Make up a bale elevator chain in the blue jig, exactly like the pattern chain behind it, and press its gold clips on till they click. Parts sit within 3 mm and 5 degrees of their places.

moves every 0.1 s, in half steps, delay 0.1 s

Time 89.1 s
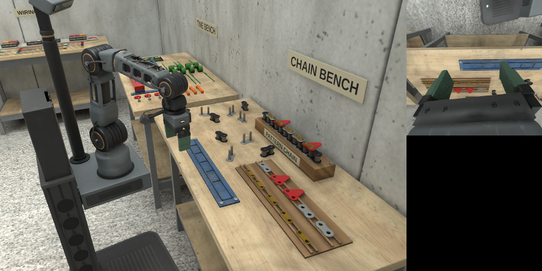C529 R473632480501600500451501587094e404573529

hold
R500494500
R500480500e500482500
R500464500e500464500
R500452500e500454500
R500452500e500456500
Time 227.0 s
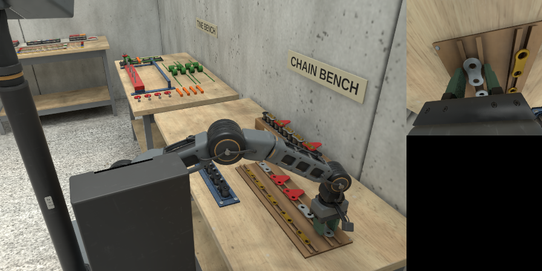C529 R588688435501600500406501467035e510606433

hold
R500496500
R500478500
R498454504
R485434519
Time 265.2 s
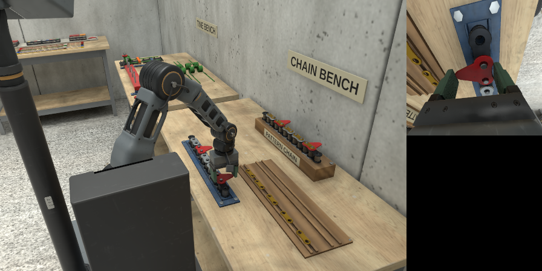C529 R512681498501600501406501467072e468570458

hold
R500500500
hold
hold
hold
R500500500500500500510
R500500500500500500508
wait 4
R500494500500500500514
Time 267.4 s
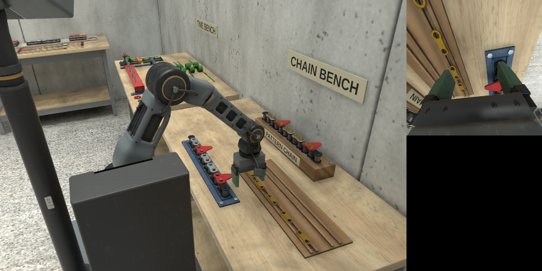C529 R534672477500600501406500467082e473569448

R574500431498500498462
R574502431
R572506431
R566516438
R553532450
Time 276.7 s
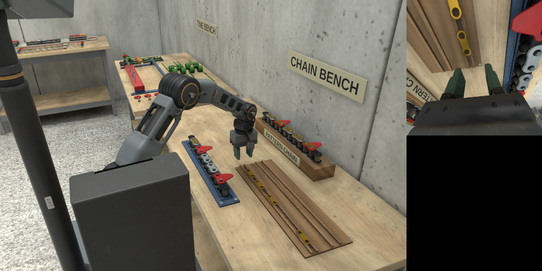C529 R534674520500600501406501467042e479583469

R511538489
R504520498
R500506500
hold
hold
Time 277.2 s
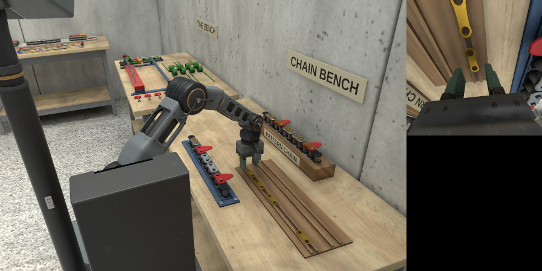C529 R538681516501600501406501467042e483586469

R505518492500496500491
R509534481498492500500
R507534484
R502522494500498500500
R498512500
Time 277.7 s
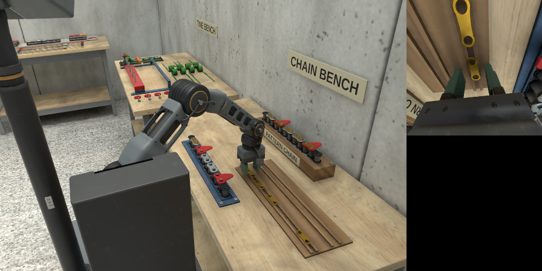C529 R539687514501600500407501464039e485588469

R500508500
R500504500
hold
R500500500500500500477
hold
hold
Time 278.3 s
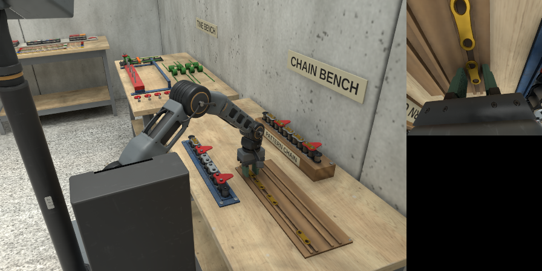C529 R539689514501600501407501463033e486589470

hold
hold
hold
R498496500
R498478500
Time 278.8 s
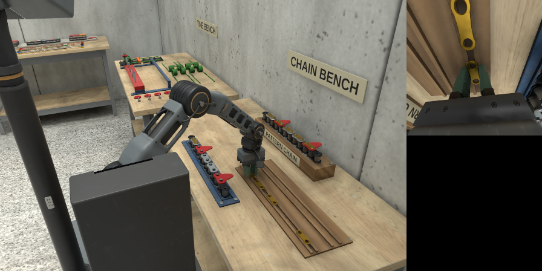C529 R539689514501600500407501463021e486589470

R496456502
R485434511
R467428524
R443448542
R425476555500502500500
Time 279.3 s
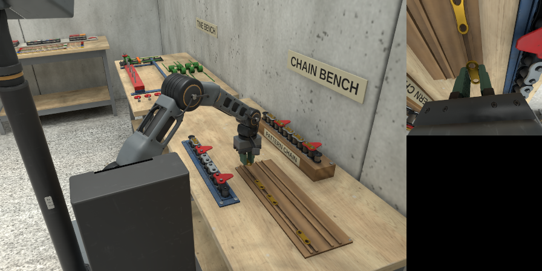C529 R534675517501600501407501463021e480583468

R418494559
R418498559500502502500
R416500560500502502500
R418500561
R416500562500502500500
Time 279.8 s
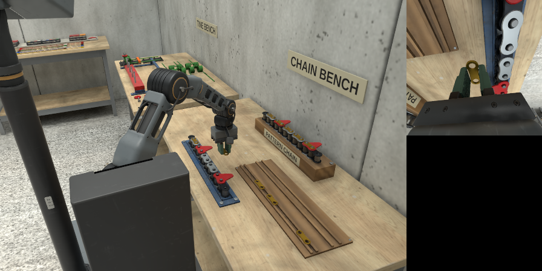C529 R512673533500600500406501465021e470580473

R418502559
R423504555502502500500
R433506548
R452510535
R467512524
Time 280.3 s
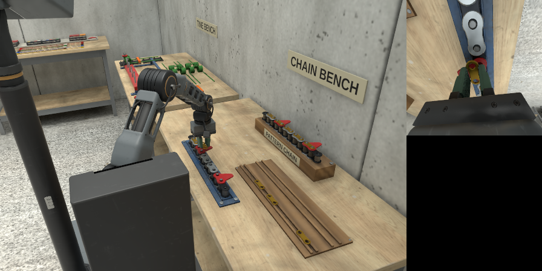C529 R491674548501600501406501466021e461581480

R485510511
hold
hold
hold
R500504502
R500512502
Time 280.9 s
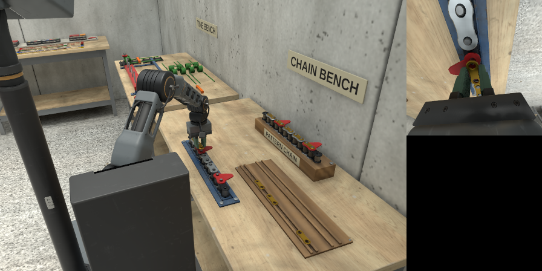C529 R488676550500600501406501466021e460583482

R500516500
R500516500
R500518500
R500522500
R500524500
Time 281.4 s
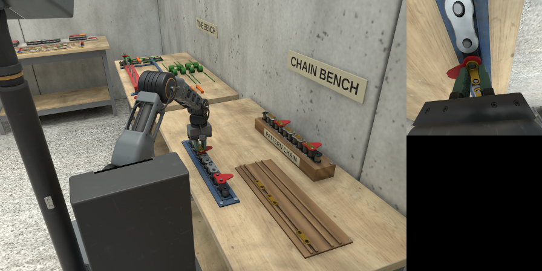C529 R489679550501600501406501466021e460584484

R500532500
hold
hold
R500516500
R500504500498502500510
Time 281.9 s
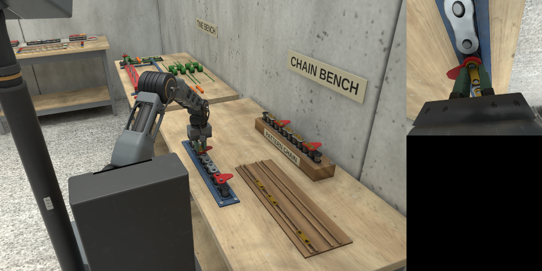C529 R489679550501600502406501466021e461585484

R500502500498502500507
R500500500498500500500
hold
hold
hold
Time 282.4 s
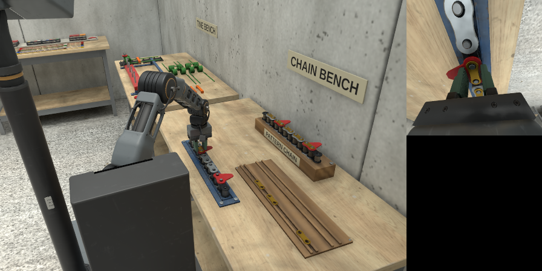C529 R489680550500600501406501467028e460584484

R500498500500500500514
R500486500
R504472498
R521464479
R543466459
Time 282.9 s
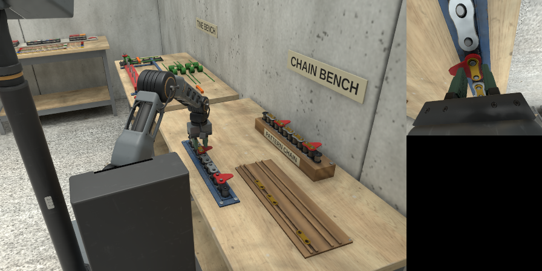C529 R489676549500600501406501467036e460583483

R564478440
R577490427
R581498423
R581500425
R581500423
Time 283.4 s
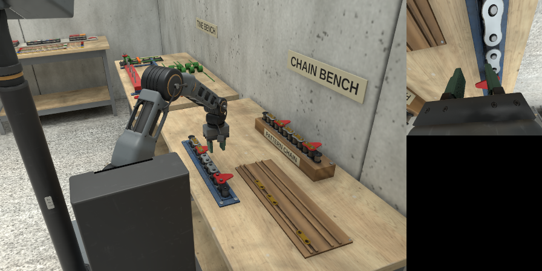C529 R508671532500600501406501467042e466578473

R581500423
R581500423
R581502423
R579504425
R579508425
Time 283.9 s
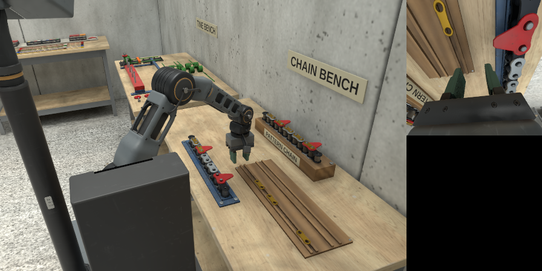C529 R530672511500600501406501467042e475577464

R568522435
R553538450
R532544472
R513538489
R502522498
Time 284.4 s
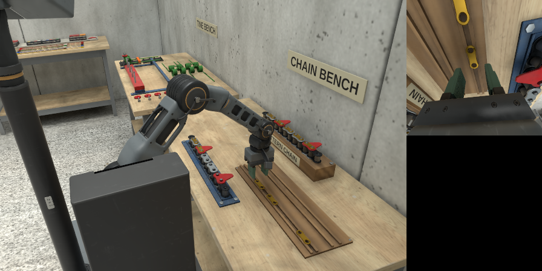C529 R545680498500600501406501467042e485582460

hold
hold
hold
R503518492500502500491
R507534484
R505532486
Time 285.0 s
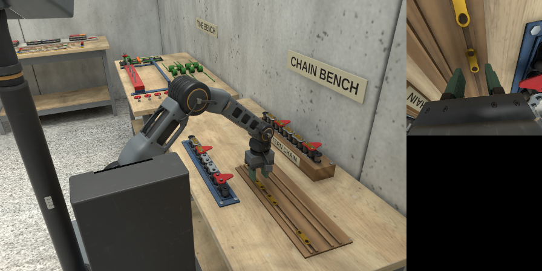C529 R545683497501600501405501467042e486583461

R502520494
R500512500
R500508502
hold
hold
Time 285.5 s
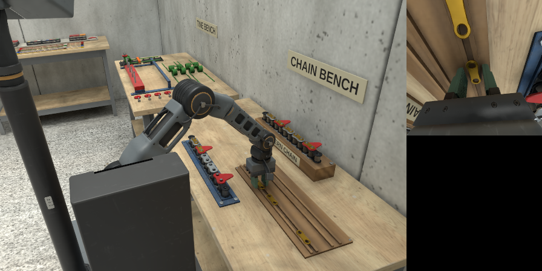C529 R546688495501600501405501468033e489586461

R500500500500500500477
hold
hold
hold
hold
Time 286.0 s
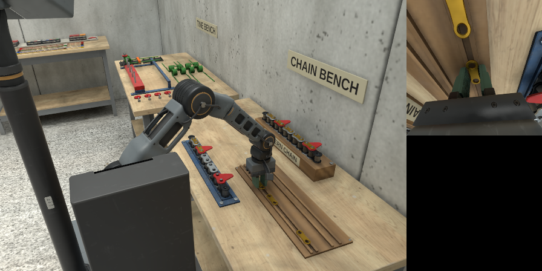C529 R546689495501600501405501468021e489586461

hold
R500496500
R500478500
R496456502
R483436511
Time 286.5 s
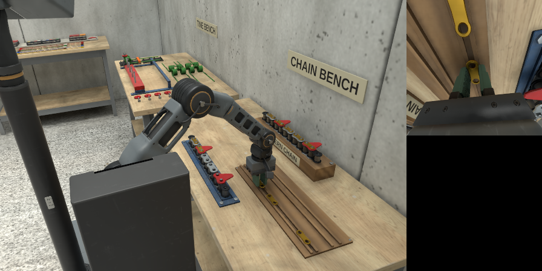C529 R546687495501600501405501468021e488585461

R465430524
R443448542
R425476555
R418494561
R416498562
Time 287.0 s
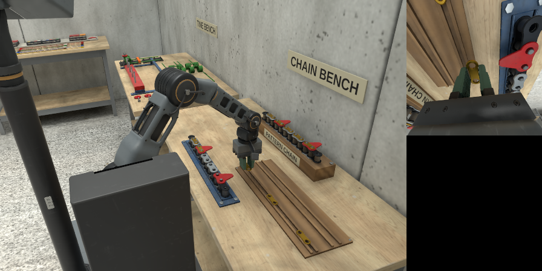C529 R532673505501600501405501468020e477577461

R416500560
R418500559
R416500562
R416500562
R423502555500498502500
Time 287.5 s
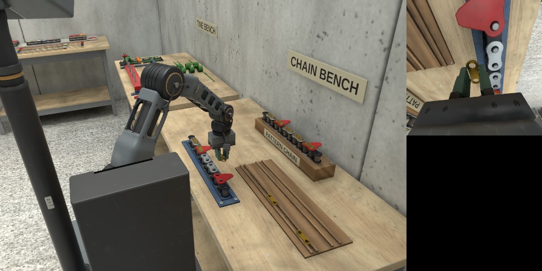C529 R511673520501600501405501468020e467574466

R435506548
R452512535
R467514524
R485508513
hold
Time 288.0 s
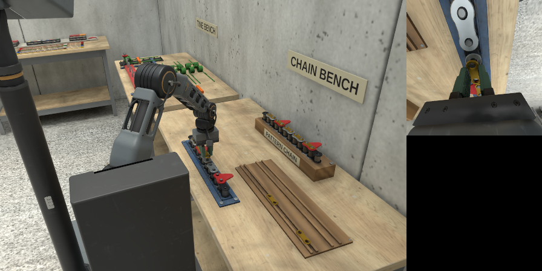C529 R495675532500600501406500467020e462575472

hold
hold
R500508500
R500514500
R500516500
R500516500
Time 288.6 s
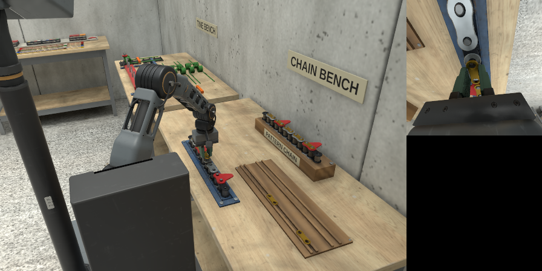C529 R495677532500600501406500467020e462576473

R500518500
R500520500
R500524500
R500530500500500500500
R500532500
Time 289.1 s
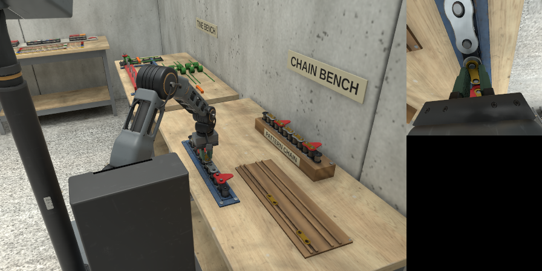C529 R495679532500600501406501467020e463577474

hold
hold
R500516500
R500504500496500500510
R500502500496500500507
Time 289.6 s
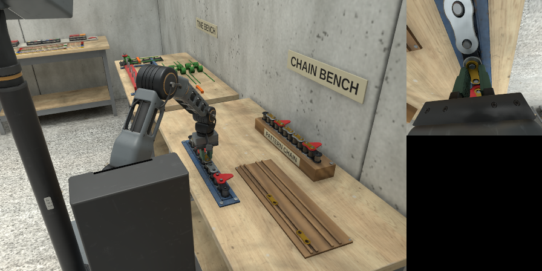C529 R495679532500600502406501467020e462577474

hold
hold
hold
hold
R500498500500500500514
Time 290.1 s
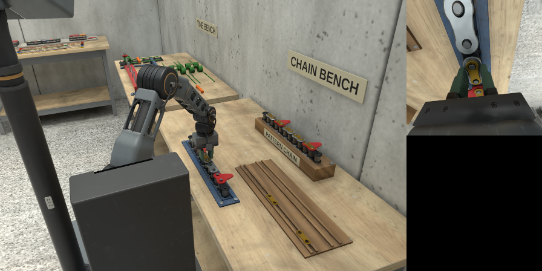C529 R495680532500600501406500467027e462577474

R500486500
R502472496
R519464481
R540464461
R557478444
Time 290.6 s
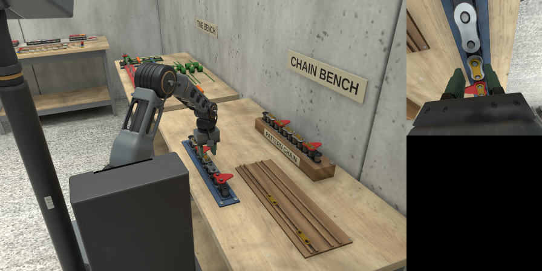C529 R498674529500600501406500467041e462575471

R568492432
R573498427
R575500425
R571500427
R573500425
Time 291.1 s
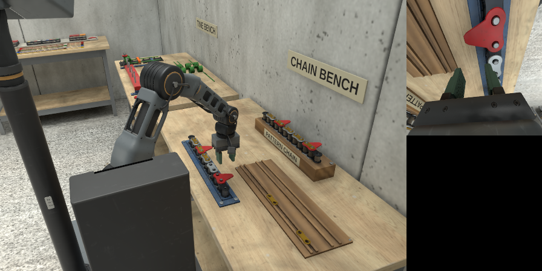C529 R516672511500600501406500467041e468572462

R573500427
R573500427
R573500427
R573502427
R573504427
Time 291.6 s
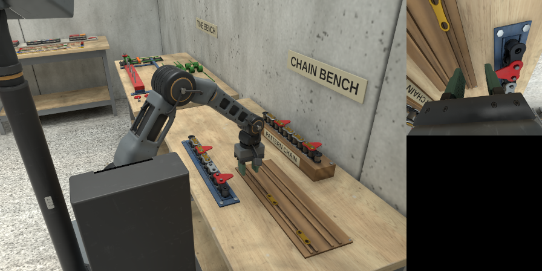C529 R536672491500600501406500467041e476573455

R570510431
R558526442
R545540455
R525542476
R509534491
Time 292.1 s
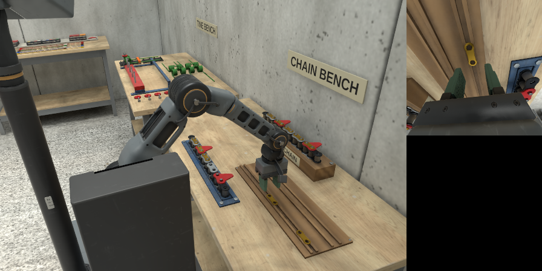C529 R552678475500600501406500467041e487579450

R500520498
hold
R500500500
hold
R500502500500500498492
R503518492
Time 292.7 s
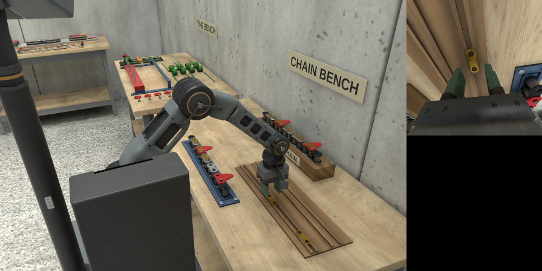C529 R553682475500600501406501467041e489581450

R507532486
R507532490
R502520496
R498512500
R500508500
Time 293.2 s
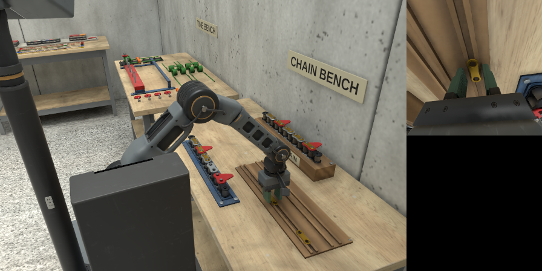C529 R554687473501600501406501467033e492584450

hold
hold
R498500500500500500476
hold
hold
hold
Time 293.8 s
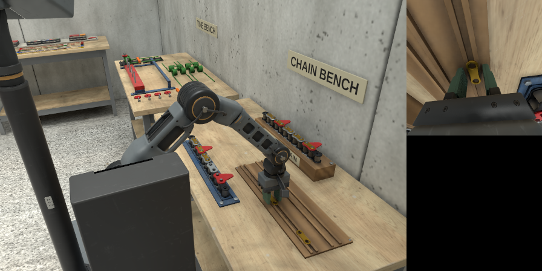C529 R554689473501600501406501467033e492584450

hold
hold
hold
hold
R500496500
R500476500
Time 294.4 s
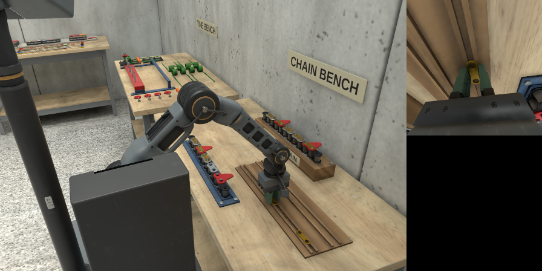C529 R554689473501600501406501467021e492584450

R496452502
R481434515
R462430531
R439450550
R424480561
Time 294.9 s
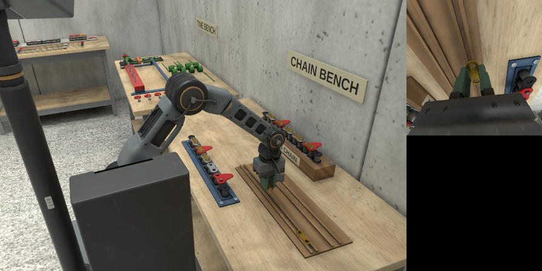C529 R548674477502600501406502467021e485577450

R416494568
R414498568
R414500566
R414502568
R414500568
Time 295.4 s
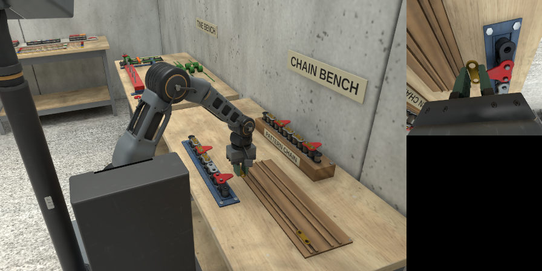C529 R525673495502600501406502467021e472571455

R416500566
R422502563
R431506557500500502500
R449510543
R466514528
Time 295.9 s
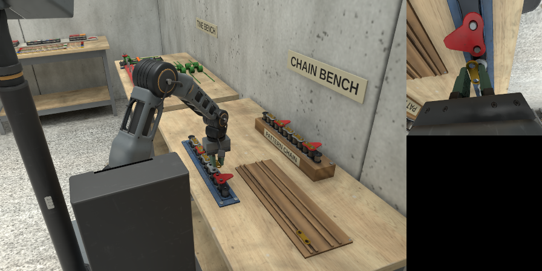C529 R504674511501600500406501467021e463569461

R483510513
R496504504
hold
hold
R500506500
